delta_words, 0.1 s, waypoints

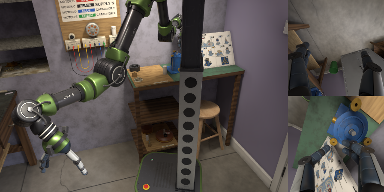R 302 612 1874, 0 100 0, -76 0 64, 30, tips 0 -24 146, 12 23 147, -12 23 146. L -305 597 579, 0 100 0, 98 0 -19, 126, tips 0 75 145, 12 -74 147, -12 -74 147. Base. Camera 806, -2 49 87, 100 5 0

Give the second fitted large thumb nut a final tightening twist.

R left 19 up 6 away 19 ccw 19t500499500i500500500m500501500 L right 0 B500500500
